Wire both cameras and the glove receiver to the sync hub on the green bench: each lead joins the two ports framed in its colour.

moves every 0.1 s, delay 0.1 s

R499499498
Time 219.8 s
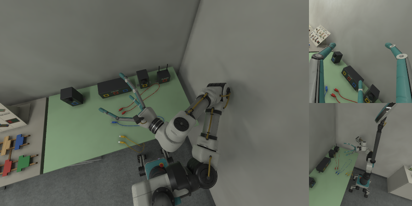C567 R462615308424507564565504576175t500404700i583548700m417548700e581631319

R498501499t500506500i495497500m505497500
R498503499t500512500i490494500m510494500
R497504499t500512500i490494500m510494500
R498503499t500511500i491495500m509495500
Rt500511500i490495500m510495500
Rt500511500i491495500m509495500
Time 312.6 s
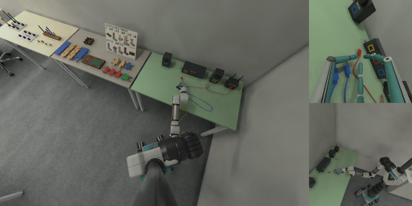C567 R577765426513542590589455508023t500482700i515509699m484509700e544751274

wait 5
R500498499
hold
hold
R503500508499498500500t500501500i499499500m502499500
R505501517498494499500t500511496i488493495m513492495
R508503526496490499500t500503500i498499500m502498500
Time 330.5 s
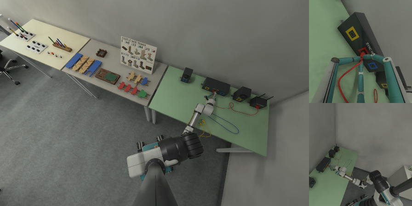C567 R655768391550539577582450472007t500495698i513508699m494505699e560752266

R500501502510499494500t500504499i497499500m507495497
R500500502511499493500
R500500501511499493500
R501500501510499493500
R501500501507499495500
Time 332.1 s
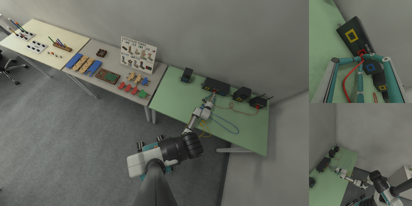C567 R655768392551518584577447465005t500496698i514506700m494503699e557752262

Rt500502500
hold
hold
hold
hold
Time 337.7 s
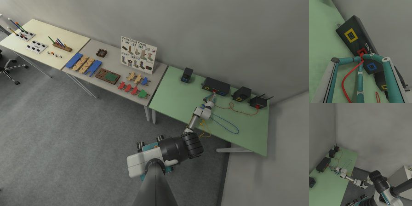C567 R655768392550521584580451464005t500495698i514507701m494503699e559752262

R505495507
R506495508
R507494509
R507494510
hold
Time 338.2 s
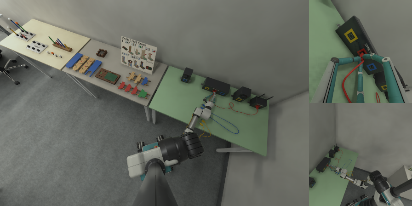C567 R656768393550519584580451464005t500495697i514507701m494503699e560752263

hold
hold
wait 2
R507493509
R506492508501501500500
R505491508500501500500
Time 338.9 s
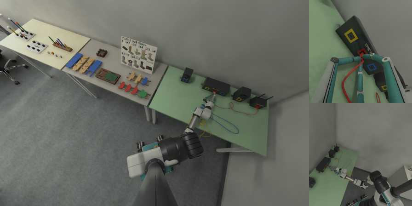C567 R657768393550520584580451464005t500495697i514507701m494503699e561752263

R505490507499501500500
R504491506498501501500
R504491506497501501500
hold
R505493506
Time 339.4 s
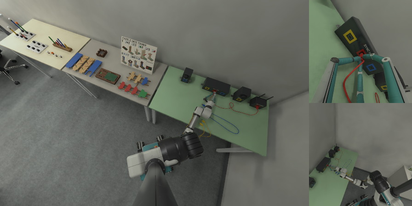C567 R656767393550523584580452465006t500495697i514507701m493502699e560752264

R506494507501500499500
R506494508502500498500
R506495508503500498500
R506496508
R506496508503500498500
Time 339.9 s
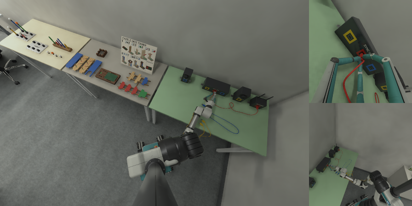C567 R656767393550524584581452466006t500495697i514507701m493502699e560752264

hold
hold
hold
R506495508501501499500
hold
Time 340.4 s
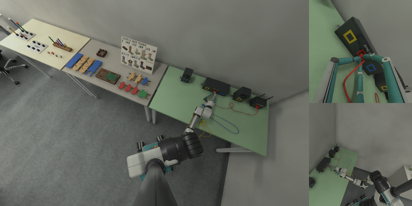C567 R656767393549522584580452465005t500495697i514507701m493502699e561752264

hold
hold
R507495509
R508496510502501498500
R509496510
R510496511503501498500
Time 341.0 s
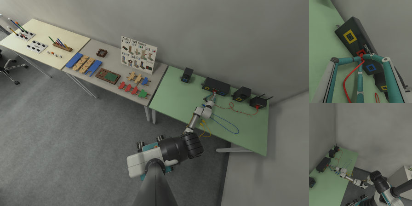C567 R657767393550522584580452465005t500495697i514507701m493502699e561752264

R510496512
R509496513503500498500
hold
R507492511
Rt500502500
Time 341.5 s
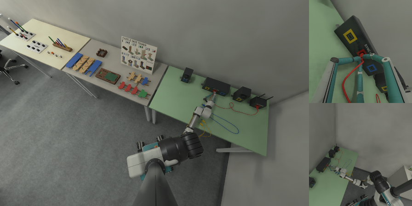C567 R657768394550520584580452464005t500495697i513507701m493502699e561752265

R508491511
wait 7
R508491511
R509490512
R509489512
R509489513
R509489513
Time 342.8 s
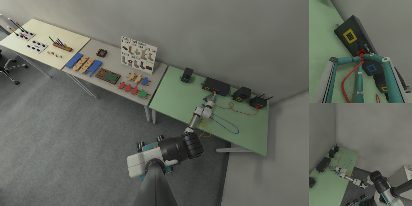C567 R657768395550520584580452465006t500494696i513507701m493501699e562752265

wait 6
R507491511
R506493508
R504494506
R502496504502501499500
R501497502
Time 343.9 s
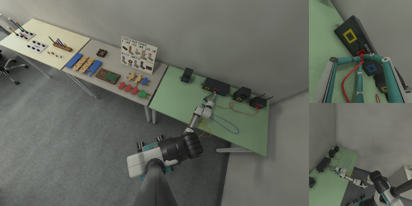C567 R657768394550520584580451464006t500494696i513507701m493501699e561752265

R500498501
R500498499
R499498498
R499498497
hold
